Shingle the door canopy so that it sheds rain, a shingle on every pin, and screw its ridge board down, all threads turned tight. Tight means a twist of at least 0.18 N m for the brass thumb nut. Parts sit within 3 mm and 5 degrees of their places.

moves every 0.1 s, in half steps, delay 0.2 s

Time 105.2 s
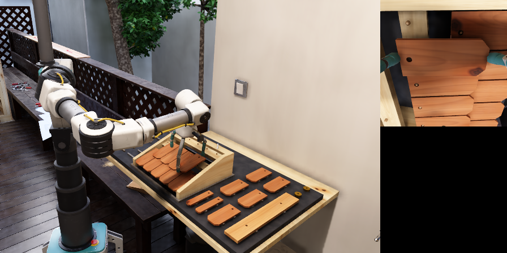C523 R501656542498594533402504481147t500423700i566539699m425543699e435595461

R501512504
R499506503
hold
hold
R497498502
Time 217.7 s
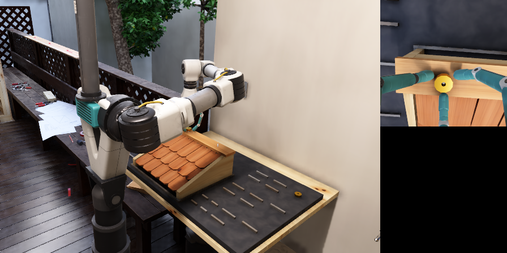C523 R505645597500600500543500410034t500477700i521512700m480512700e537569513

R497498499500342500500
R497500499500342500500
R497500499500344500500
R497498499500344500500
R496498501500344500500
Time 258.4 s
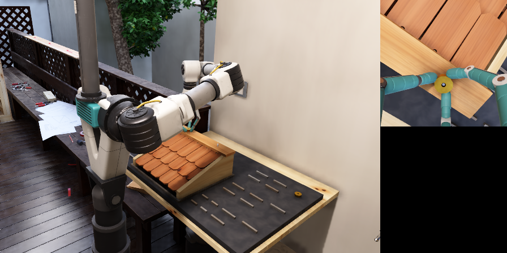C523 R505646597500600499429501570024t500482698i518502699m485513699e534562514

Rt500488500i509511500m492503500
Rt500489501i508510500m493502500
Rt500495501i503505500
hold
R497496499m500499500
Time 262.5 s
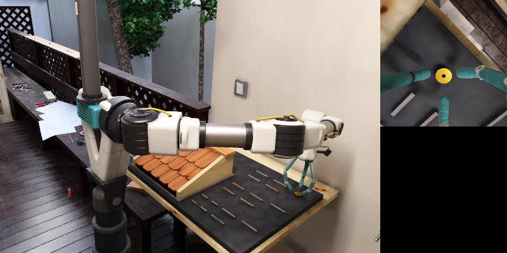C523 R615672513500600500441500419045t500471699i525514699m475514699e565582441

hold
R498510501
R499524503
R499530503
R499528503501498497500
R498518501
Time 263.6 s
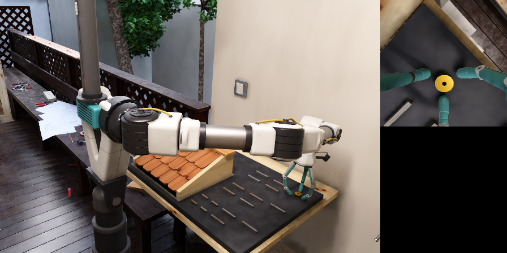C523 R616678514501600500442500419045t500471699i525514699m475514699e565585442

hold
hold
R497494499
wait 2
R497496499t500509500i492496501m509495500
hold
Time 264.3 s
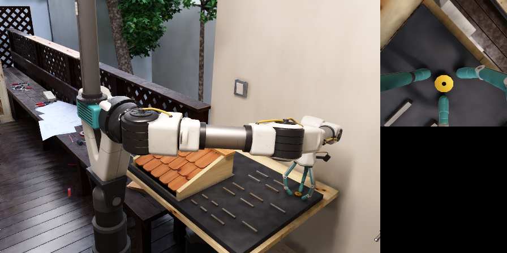C523 R616678513500600500442500419045t500471699i525514699m475514699e565585442

Rt500510500i491496500m509495500
Rt500506500i492495500m507496500
hold
Rt500505500i491495499m508495499
Rt500508499i488493497m511493498
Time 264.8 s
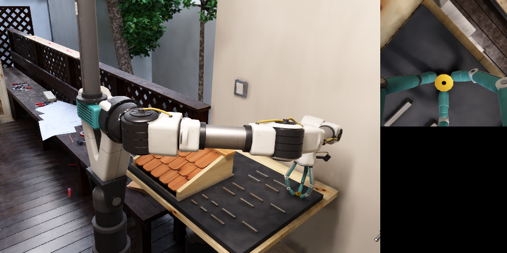C523 R616678513500600500442500419024t500482700i516509700m485509700e565585442

Rt500511498i486493496m512493497
Rt500513497i484492495m514493496
Rt500515495m515493495
Rt500515495
hold
hold
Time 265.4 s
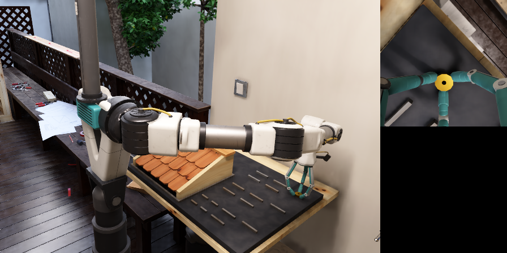C523 R616678513500600500442500419021t500483701i515510701m486508701e565585442

R489476502500490500500
R481454508500476500500
R460432520500454500500
R443426529500438500500
R449442528500446500500
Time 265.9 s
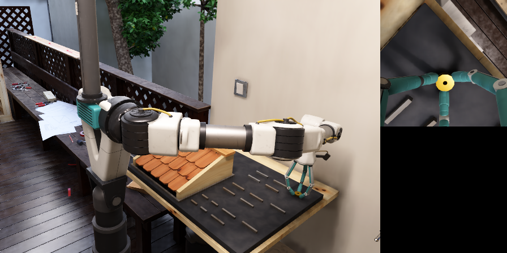C523 R615676514500600500445500416021t500485700i516511702m486509701e565584442

R464464517500464500500
hold
hold
hold
hold
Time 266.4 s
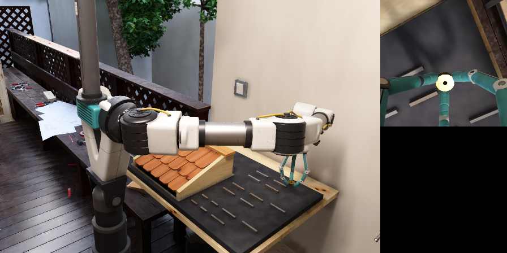C523 R608666518500600500471500404021t500485700i516511702m486509701e565580440

R482482510500486500500
R466466518500468500500
R445452530500446500500
R429448538500428500500
R423450540500416500500
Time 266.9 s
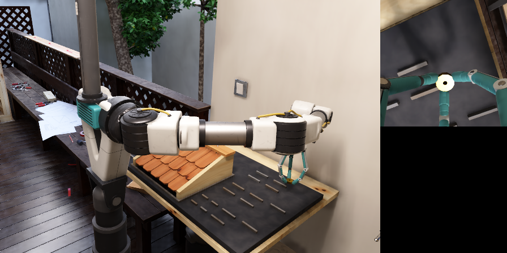C523 R606664519500600500480500402021t500485700i516511702m486509701e565579440

R423454540500410500500e499480513
R426460538500408500500e499480513
R429462538500406500500
R433466536500406500500
R434468535500406500500
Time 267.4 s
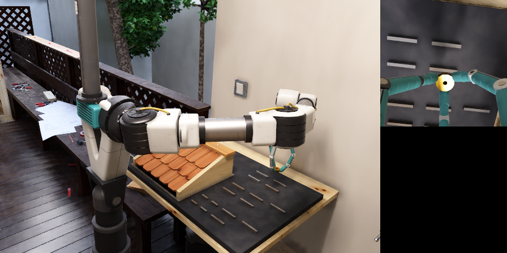C523 R592656527500600500534500406021t500485700i516511702m486509701e564575442

R438470533501408502500
R438468533501408502500
R439470531499408503500
R439470531500406500500
R439470531500406500500
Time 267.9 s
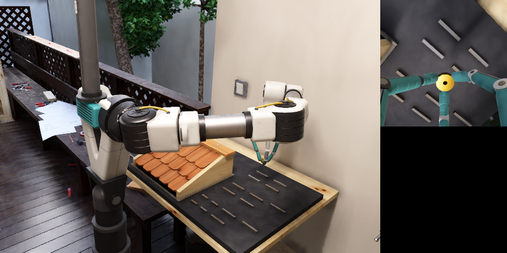C523 R580650534500600501585501448021t500485700i516511702m486509701e564572446

R439470531500406500500e497486521
R441472530500408500500
R441472530500408500500
R439472531500408500500
R438472533500406500500
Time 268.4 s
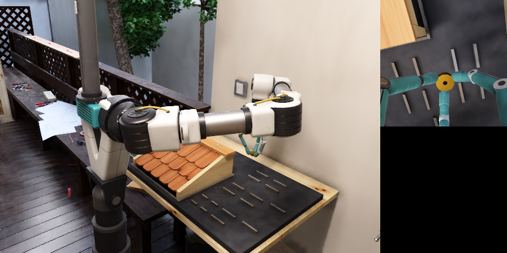C523 R570645539499600500600501500021t500485700i516511702m486509701e564570450

R436472534500406500500
R436472534500406500500
R434472535500406500500
R430472535500406500500e493486539
R425472539500406500500
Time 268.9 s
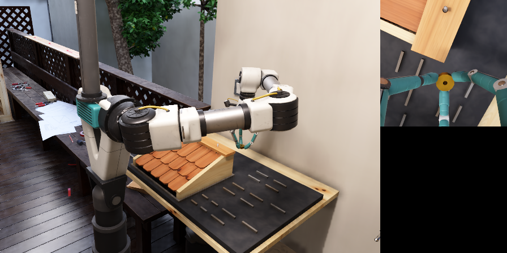C523 R558640546499600500578500563021t500485700i516511702m486509701e563569458

R422472541500408500500
R415478546500410500500
R413486547500416500500
R426506538500432500500
R446520527500450500500
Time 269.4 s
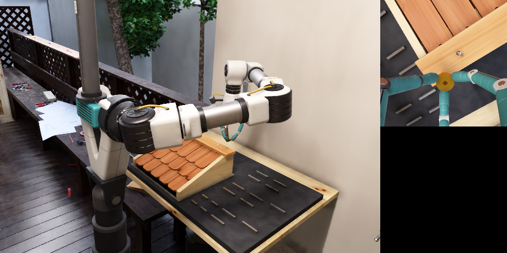C523 R544636554500600500529500596021t500485700i516511702m486509701e561566468

R468524514500470500500
hold
hold
R496500501
hold
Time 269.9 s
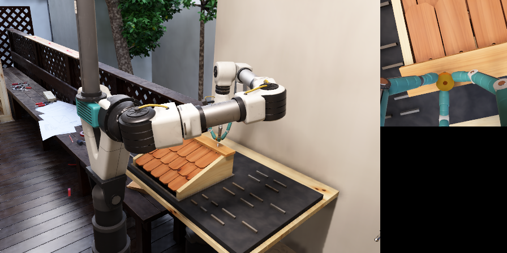C523 R537639558500600499507501600021t500485700i516511702m486509701e560568472

hold
hold
hold
R498498501
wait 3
R497506499500506500500
R496514498500510500500
R496518498502516499500
R496516498502516499500
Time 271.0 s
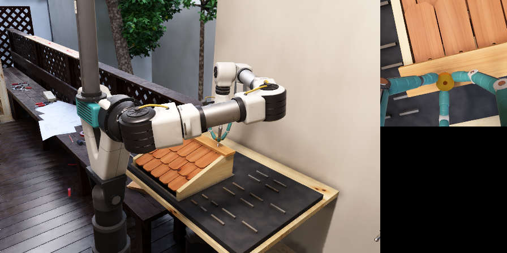C523 R537639558499600500508500600021t500485700i516511702m486509701e560568472

R497514499
R496514501500508500500
R496514501
R496514501
hold
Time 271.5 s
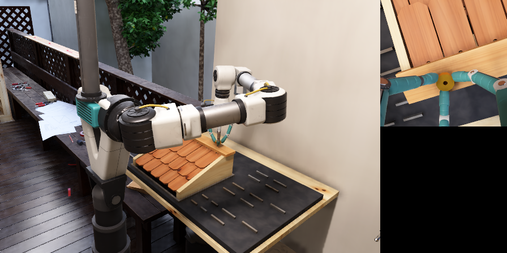C523 R537643558500600500516500599021t500485700i516511702m486509701e561570472

hold
hold
R497502499499546498500
R496502498499592498500e498492501
R494502499499632498500
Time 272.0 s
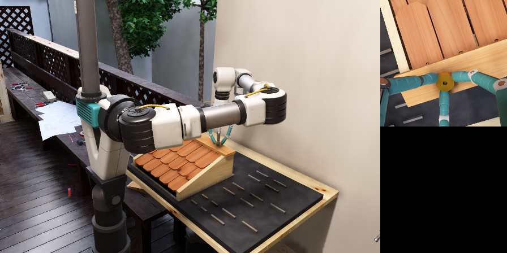C523 R537644558500600500517500599021t500485700i516511702m486509701e561571472

R494500499500648500500
R494502499500656500500
R494502499500658500500e499488498
R496502501500658500500
R496500501500660500500
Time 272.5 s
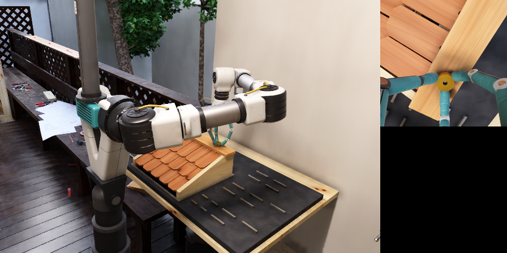C523 R537644558500600500584500554021t500485700i516510702m487510701e560569472

R496502501500660500500
R496502501500660500500
R496502501500660500500e497486502
R497500502500660500500
R497500502500660500500
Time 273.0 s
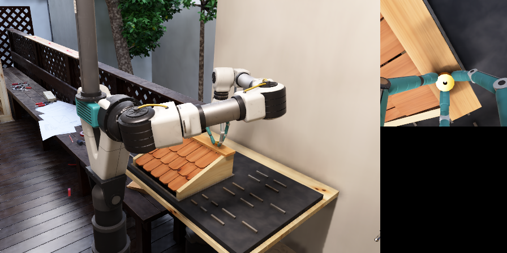C523 R536644558500600500590500456021t500485700i517510702m487510701e560567472

R497502502500660500500
R498502501500660500500e497486499
R498502501500660500500
R498500501500660500500
R500502500500660500500
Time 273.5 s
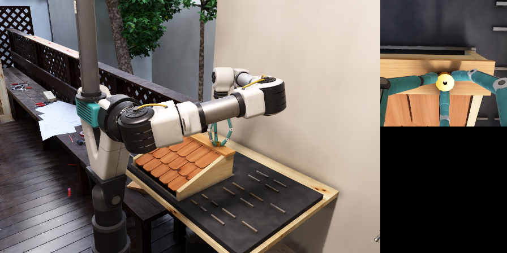C523 R536644558500600500509500400021t500485700i517510702m487510701e559564473

R500502500500658500500e496480498
R500502500500658500500
R499500498500660500500
R499500498500660500500
R499500498500660500500
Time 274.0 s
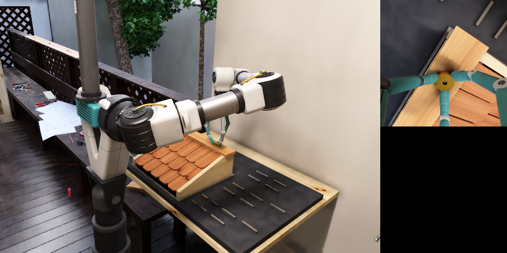C523 R537644559500600500419500441021t500485700i516510702m487509701e558560473

R499502498500660500500
R498502497500660500500e494480499
R498502497500660500500
R498500497500660500500
R498500497500652500500
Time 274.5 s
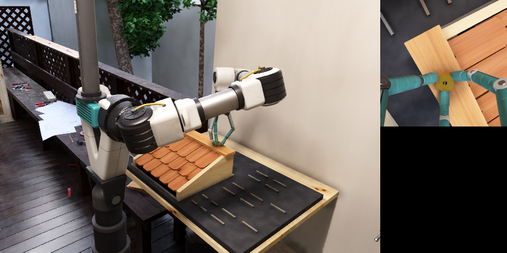C523 R537644559500600500408500539021t500485700i516510702m487509701e557557473

R496500498500614500500
hold
hold
hold
hold
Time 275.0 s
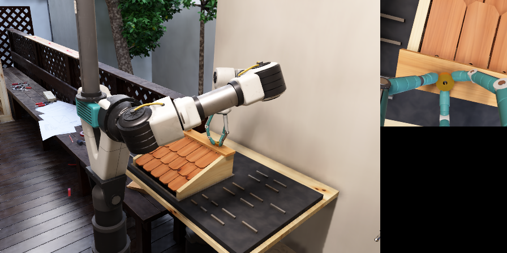C523 R537644558500600500462500592021t500485700i516510702m487510701e556553473

hold
R496502501499498498500t500500499i487493496m502498499
R496502501499486498500t500500499i496498499m501499500
R496502501499448498500t500500499i501500500m500501500
R498500501500404500500t500501500i502501500m500501500e505512497
R498500501500370500500t500499500i502501500m500501499
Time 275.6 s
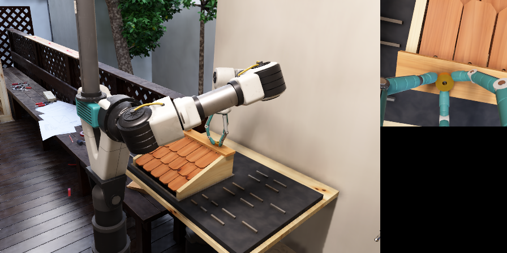C523 R537645558500600500463500593023t500483700i516510702m485510701e556552473

R496498501500352500500t500498501i502501500m499501500
R493498500500346500500t500495500i504502499m495503499
R493498500500344500500t500493500m494503499
R494498499500344500500t500496500i502501499m496501499
R497498499500344500500t500499500i500499499
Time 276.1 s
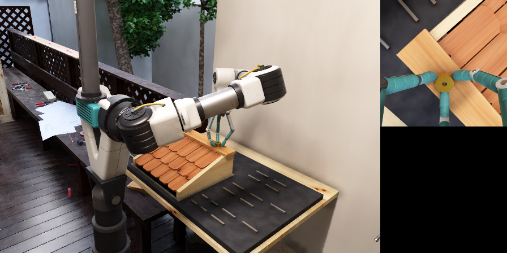C523 R537645558500600500409500542029t500480700i519512702m483512701e557555473

R497498499500344500500i499499499e507520496
R497498499500344500500i499499499m501499499
R497498499502342499500
R496498501502342499500
R496498501502342499500
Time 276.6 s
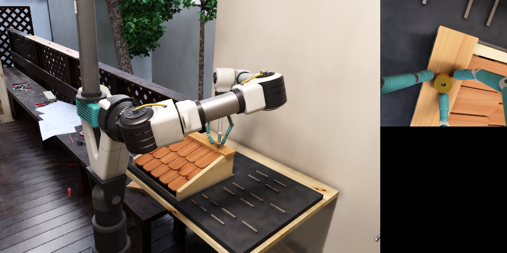C523 R537645558499600500422499437034t500476700i521512700m480512700e559561473

R497498502500342500500
R496498501499344498500e503514501
R498500501500344500500
R497498499500344500500
R497498499500342500500
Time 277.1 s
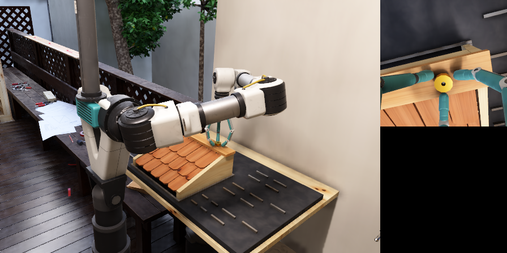C523 R537645558499600500503500400034t500476700i520512700m480512699e559564473

R497498499500342500500
R497498499500342500500e503516498
R498498501500344500500
R497498499500344500500
R496498501500344500500
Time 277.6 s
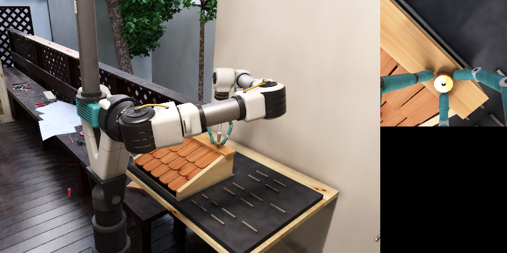C523 R537645558500600500587500451034t500476700i520512700m480512699e560567473

R496498501500342500500e504514495
R496498501500342500500
R497498499500342500500
R497498499500342500500e502508496
R497498499500350500500
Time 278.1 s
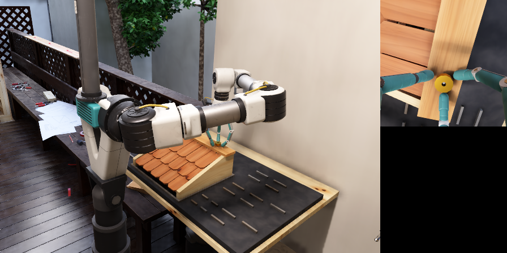C523 R537645558500600500588500548034t500476700i520512700m480512699e560569473

R497498499500388500500
hold
R497498502500470500500
hold
hold
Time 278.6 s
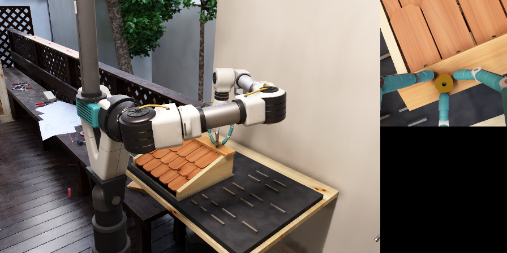C523 R537645558500600500521500598034t500476700i520512700m480512699e560571472

R497498499
hold
Rt500504500i497498500m502499501
R497498499500502500500t500506500i495497500m506496501
R496498501500504500500t500506500m504497500
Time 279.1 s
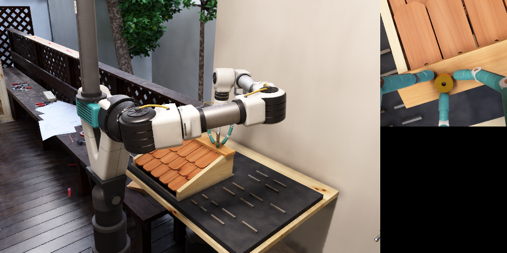C523 R537645558500600500516500599034t500477700i520512700m480512699e560571473

R496498501500510500500t500506500i495497500m505497500
R496498501500520500500t500504498i495497498m505497498
R497498499500558500500t500510496i487493495m514492495
R498498501499598498500t500515494i480488492m521487491
R496498501499630498500t500516494i479489491
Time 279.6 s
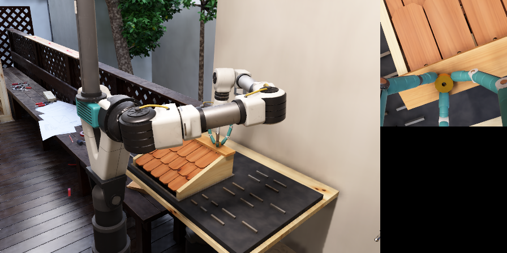C523 R537645558500600500522500598023t500483700i516509700m485510700e560571472

R496498501500646500500m519486491e499488498
R496498501500652500500
R497496499500654500500i480489492
R497496499500656500500
R498496501500656500500
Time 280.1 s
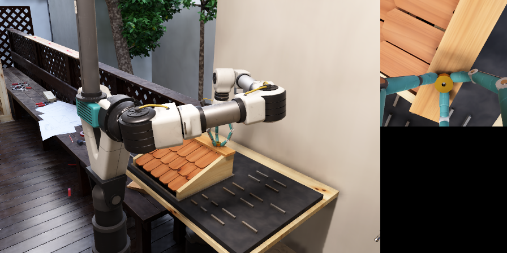C523 R537645558500600500587500549021t500484699i515509699m486509699e560569473

R497498499500656500500e499488496
R497498499500656500500
R497496499499656498500
R498496501499658498500
R498496501499658498500t500516495m518486492
